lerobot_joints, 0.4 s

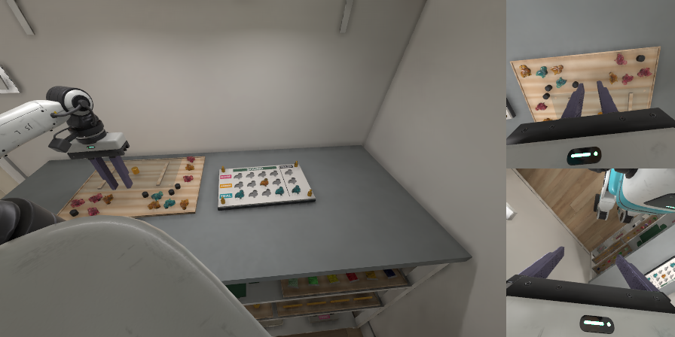R joints -8 136 51 107 -34 102 -130, 292 -232 383, 0 0 -100, 0 100 0, 128. L joints 101 123 -94 99 -95 97 -153, 167 653 75, 0 0 -100, -78 63 -1, 32. Torso joints 326. Base. Head 43 39. Camera 132 58 486, 57 53 -63, 68 -73 0
{"right_j1.pos": -8.2, "right_j2.pos": 136.2, "right_j3.pos": 51.3, "right_j4.pos": 107.1, "right_j5.pos": -33.5, "right_j6.pos": 102.4, "right_j7.pos": -130.4, "right_grip.pos": 100, "left_j1.pos": 101.3, "left_j2.pos": 122.7, "left_j3.pos": -93.5, "left_j4.pos": 98.5, "left_j5.pos": -94.9, "left_j6.pos": 96.7, "left_j7.pos": -153.2, "left_grip.pos": 25, "t1.pos": 325.7, "forward.pos": 0.0, "left.pos": 0.0, "turn_left.pos": 0.0, "pan.pos": 43.0, "tilt.pos": 39.0}

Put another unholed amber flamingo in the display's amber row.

{"right_j1.pos": -8.2, "right_j2.pos": 136.2, "right_j3.pos": 51.4, "right_j4.pos": 107.0, "right_j5.pos": -33.5, "right_j6.pos": 102.4, "right_j7.pos": -130.5, "right_grip.pos": 100, "left_j1.pos": 100.0, "left_j2.pos": 125.0, "left_j3.pos": -96.2, "left_j4.pos": 89.8, "left_j5.pos": -95.9, "left_j6.pos": 92.2, "left_j7.pos": -159.4, "left_grip.pos": 25, "t1.pos": 325.7, "forward.pos": -0.1, "left.pos": 0.0, "turn_left.pos": 0.0, "pan.pos": 43.0, "tilt.pos": 39.0}
